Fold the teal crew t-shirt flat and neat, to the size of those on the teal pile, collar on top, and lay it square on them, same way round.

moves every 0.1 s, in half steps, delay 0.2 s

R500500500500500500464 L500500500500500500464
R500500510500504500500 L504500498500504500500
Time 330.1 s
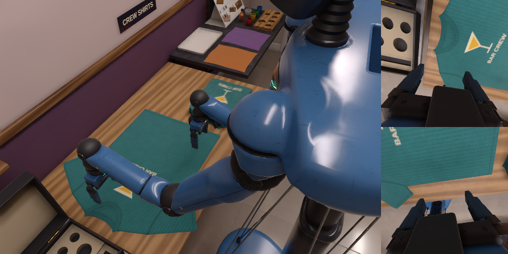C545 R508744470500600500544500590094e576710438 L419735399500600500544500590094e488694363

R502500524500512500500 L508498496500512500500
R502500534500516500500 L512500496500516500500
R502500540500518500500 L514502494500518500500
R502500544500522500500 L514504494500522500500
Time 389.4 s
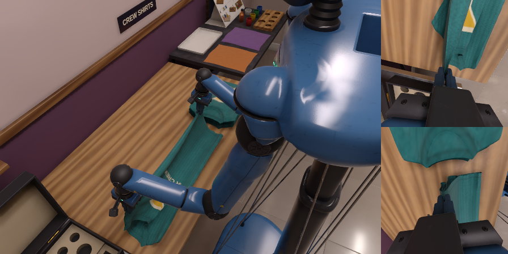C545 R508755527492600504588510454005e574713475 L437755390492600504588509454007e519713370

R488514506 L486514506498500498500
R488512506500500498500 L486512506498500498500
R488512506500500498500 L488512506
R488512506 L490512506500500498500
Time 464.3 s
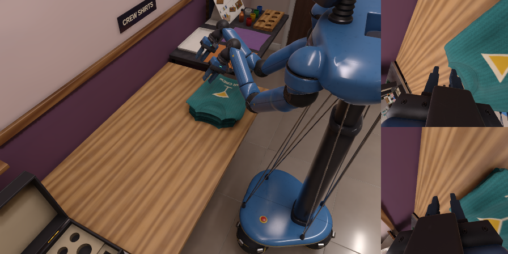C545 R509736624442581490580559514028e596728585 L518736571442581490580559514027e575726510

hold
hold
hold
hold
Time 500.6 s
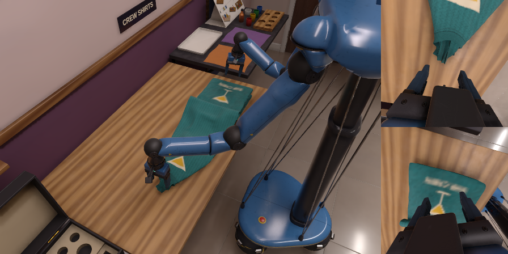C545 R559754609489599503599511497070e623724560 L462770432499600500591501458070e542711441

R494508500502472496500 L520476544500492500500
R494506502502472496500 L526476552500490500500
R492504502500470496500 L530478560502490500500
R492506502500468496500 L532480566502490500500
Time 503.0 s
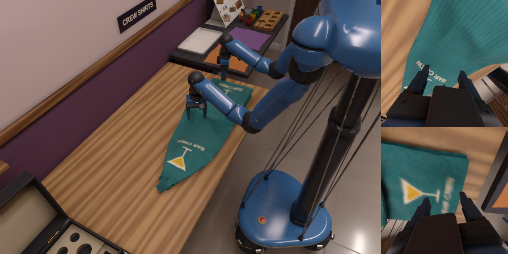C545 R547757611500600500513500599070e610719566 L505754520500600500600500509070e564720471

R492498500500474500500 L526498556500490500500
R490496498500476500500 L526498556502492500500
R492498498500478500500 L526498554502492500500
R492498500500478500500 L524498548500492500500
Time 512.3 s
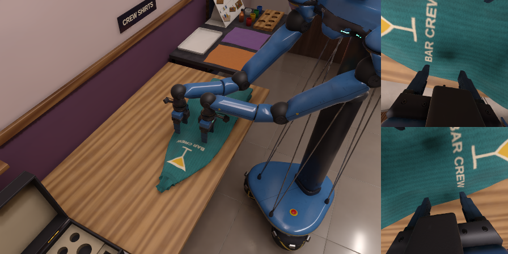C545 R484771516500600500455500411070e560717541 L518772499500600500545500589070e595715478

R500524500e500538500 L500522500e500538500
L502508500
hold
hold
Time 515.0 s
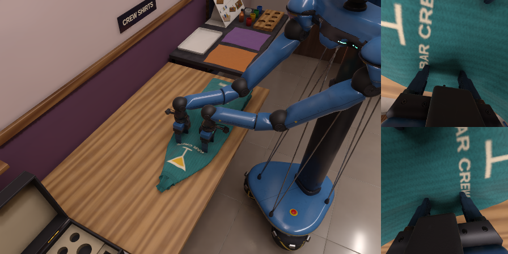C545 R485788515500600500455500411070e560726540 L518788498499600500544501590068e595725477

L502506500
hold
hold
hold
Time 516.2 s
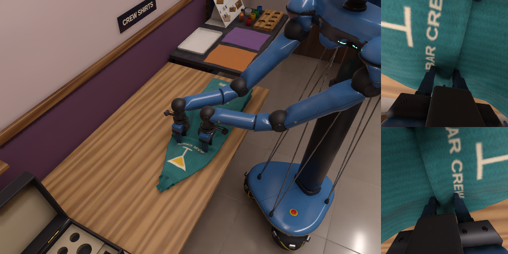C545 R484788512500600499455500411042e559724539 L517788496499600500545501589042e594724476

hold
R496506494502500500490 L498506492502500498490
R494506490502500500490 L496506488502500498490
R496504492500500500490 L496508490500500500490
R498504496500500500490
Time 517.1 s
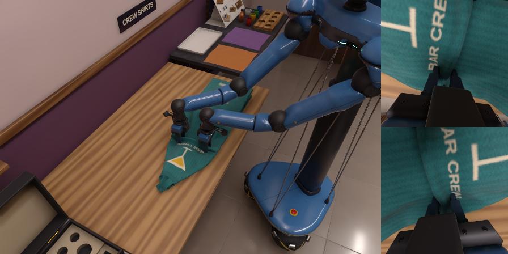C545 R483788511499600499455499411029e558723538 L516788494500600500545500589029e594723475

hold
R498506496502500498490 L500508494500500500490
R496506492502500498490 L498508490500500500490
R498506494502500500496 L498508492500500498495
hold
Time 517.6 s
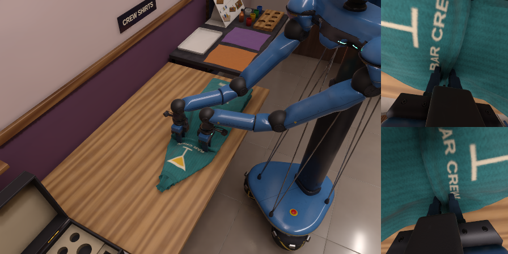C545 R483788510500600499455499411020e557722538 L516788494499600500545500589020e594723475

R500506498
hold
hold
R498506496500500500491 L498508494500500500491
R498506494500500500491 L498508492500500500491
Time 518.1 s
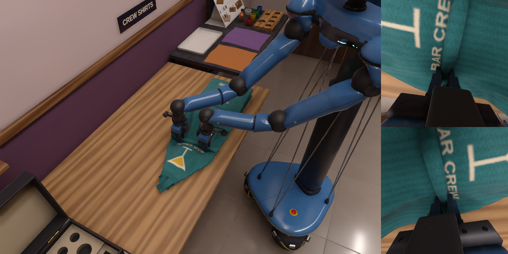C545 R482788510499600500455500411017e557722537 L516788493500600500545500589017e593723475

R500508496500500498495 L498510494500500500494
R500506498500500498495 L500508496500500498494
L500508496500500498494
hold
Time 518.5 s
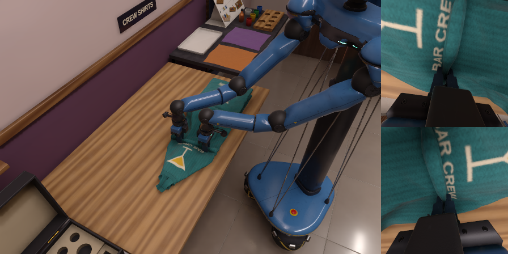C545 R482788509500600500455500411009e556721536 L515788493499600500545500589012e593723474

L500508496498500500500
L500508496498500500495
L502510498500500500495
L502510498500500498495
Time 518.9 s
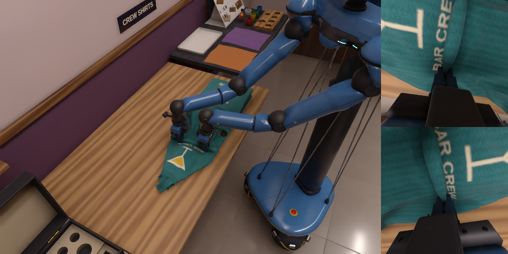C545 R482788509500600500455500411009e556721536 L515788492500600500545500590010e593723474

L500508496
hold
hold
hold
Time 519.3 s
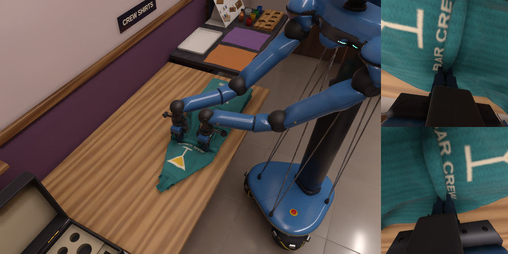C545 R482788509500600500455500411009e556721536 L515788492500600500544500590009e593723474

R498498498498500500500 L502500496498500500500
R496490498496500502500 L502492494496500502500
R496484498496500502500 L502486494494500502500
R498480498496500502500 L502482494494500502500
R496478498496500502500 L502478496494500502500
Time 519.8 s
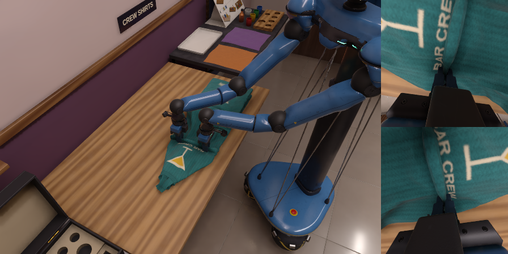C545 R481787509499600498455498411008e557722537 L515787492499600499544501590009e594724474

R496476498494500502500 L502476496494500502500
R496474496494500504500 L498476494494500502500
R496476496494500504500 L498478494492500504500
R496476494492500504500 L498476494490500504500
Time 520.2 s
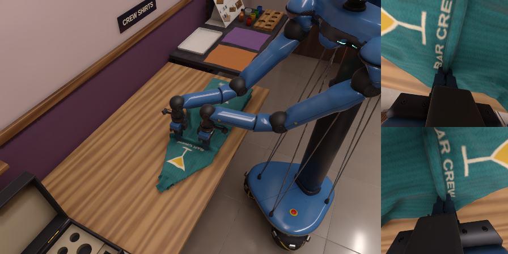C545 R481782508498600495455494411008e557723538 L516782491497600495544506590008e595725475

R498476494490500504500 L498476492490500504500
R498476494488500506500 L496474490490500506500
R496474492488500506500 L498476492488502506500
R494474490490500506500 L498476492488502504500
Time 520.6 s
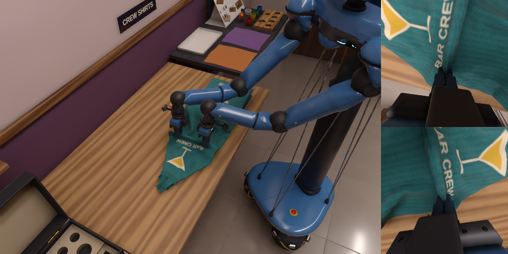C545 R480777507495599489456487411008e559725539 L515777489494599488544513589008e595725476

R494474490488500506500 L496474490488500504500
R496474490488500506500 L496472488488500506500
R496472490488500506500 L496474488486500506500
R494470490486500506500 L496472488486500506500
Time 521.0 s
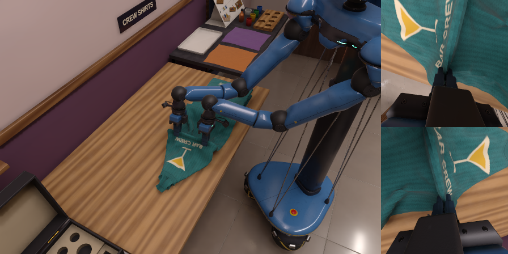C545 R479771505490597480457477413008e560726541 L514771487490597480543523587008e596725477

R494472488486500506500 L496470488486500506500
R494470488486500508500 L496470488486500506500
R494470488486500508500 L494470488486500506500
R494468488486500506500 L494468488486500508500
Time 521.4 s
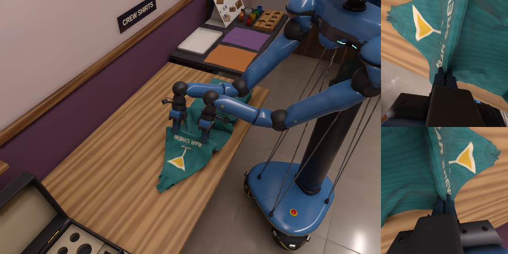C545 R478765502485594470458467416008e561728542 L513765485485594470542533584008e596725479

R494466488486500506500 L494466488486500508500
R494466488486500508500 L494466486486500506500
R494466486486500508500 L494466486484500506500
R492466486486500508500 L494466486484500508500
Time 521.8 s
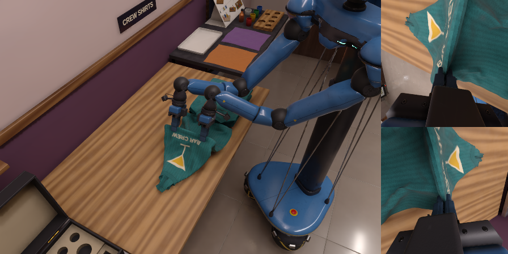C545 R476758499481590461460456420008e561728544 L511758482480590461540544581008e596725480

R492464486486500508500 L494466486484500508500
R494464486484500506500 L496466486486500506500
R494464486484500506500 L494464484486500506500
R492464484486500508500 L494464484484500508500
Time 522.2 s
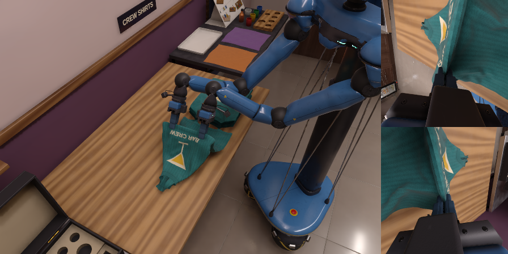C545 R475751496475584451463446425008e562729544 L510751479475584451537555575008e596724482

R492462484486500508500 L494464484484500508500
R494462484484500508500 L494464484484500508500
R494462486484500508500 L494462486484500508500
R492462486486500506500 L494462486486500506500
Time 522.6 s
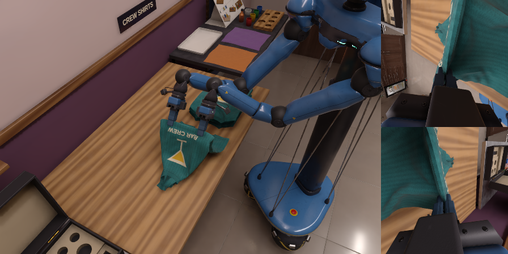C545 R473743493471577443466436431008e561729545 L508743475471576442534565568008e596723483

R492462486488500506500 L494462484488500506500
R492462484488500506500 L492462482488498506500
R492462484488500506500 L492462482488498506500
R492462484488500506500 L494462484488500506500
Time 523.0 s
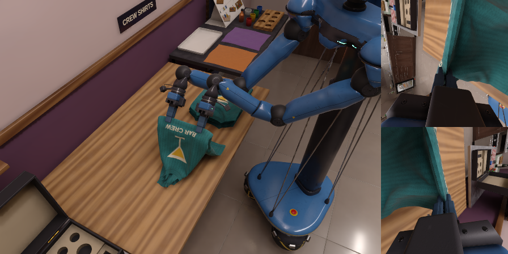C545 R472734489468568435469427439008e561728545 L506734472467568435531573561008e596723484

R494462484488500506500 L494462484486500506500
R494462484488500506500 L494462484486500506500
R492462484488500506500 L494462484488500506500
R492462484488500506500 L494462484490500506500
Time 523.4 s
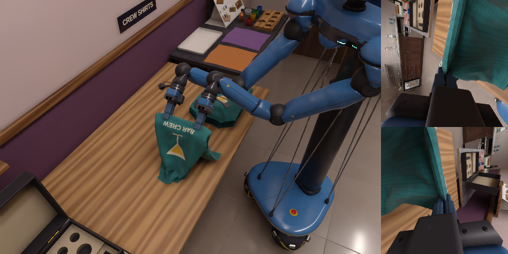C545 R470726486465561429473421445008e559727545 L504726468465561429527580554008e594721484

R494462486488500506500 L494462486490500504500
R494462486488500506500 L494462486488500504500
R494464488490500506500 L494464486488500506500
R496464488492500506500 L496464488490500506500
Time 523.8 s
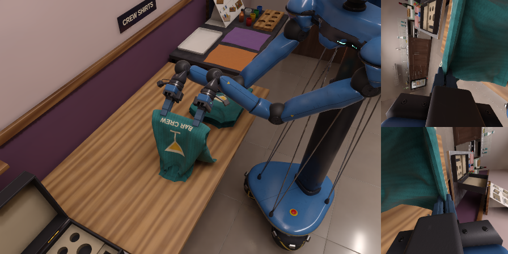C545 R468718482462553424476415453008e558725544 L503718465462553424524584548008e593720484

R496464488492500504500 L496464488492500504500
R496464490492500504500 L496464488492500504500
R496466490492500504500 L496466490492500504500
R496466490492500504500 L498466490492500504500
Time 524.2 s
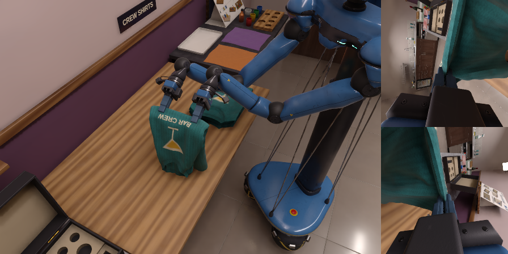C545 R467710479461546421480411458008e556723544 L501710462460546421521589542008e592718484

R496466490494500504500 L498466490494500504500
R496468492494500502500 L498468490494498504500
R496470492494500502500 L498470490492498502500
R496470492494500504500 L498470492492500502500
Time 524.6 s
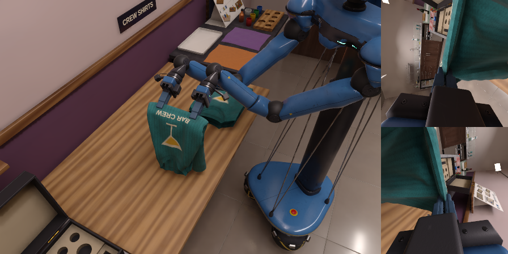C545 R466703477460541418482409463008e555721543 L500703460459541419518591537008e591717484

R498470492494500504500 L498470492494500504500
R498472494494500502500 L498472492496500504500
R498472494494500502500 L498474492494500502500
R498474494494502504500 L498474494494500502500
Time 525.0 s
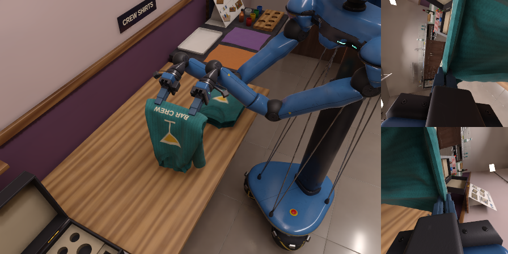C545 R465696475459537417484407467008e553719542 L500696458459537417516593533008e589715484

R498476494 L500476494494500502500
R498478496496500502500 L500478496496500502500
R500480496494500502500 L500480496496500502500
R500488498 L500488498
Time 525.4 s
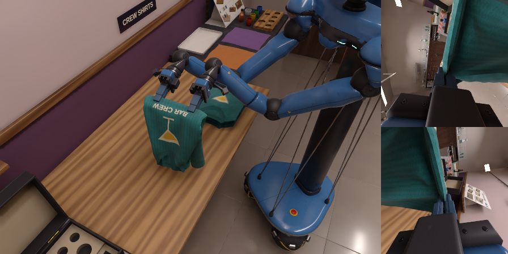C545 R464691474458533416485406470008e552717541 L499691456458533415515594529008e588714484

hold
L502498500
hold
hold
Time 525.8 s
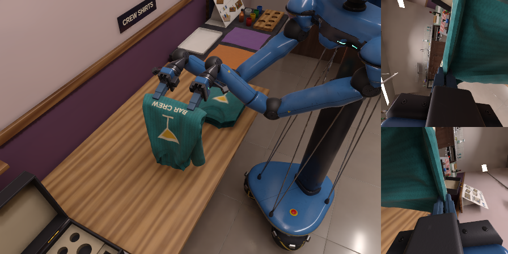C545 R464688473458531415486405472008e551717541 L499688456458531415514595528008e587713484

hold
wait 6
R494498490 L496498490
R490498480 L490500478
R486500474502500500500 L486502472
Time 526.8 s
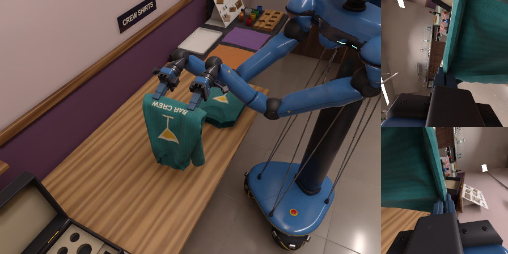C545 R464688473458531415486405472008e551717541 L499688456458531415514595528008e587713484

R486502472 L486502470
R486502472 L486502470502502500500
R484502472500502500500 L486504472
R484504472 L486504470
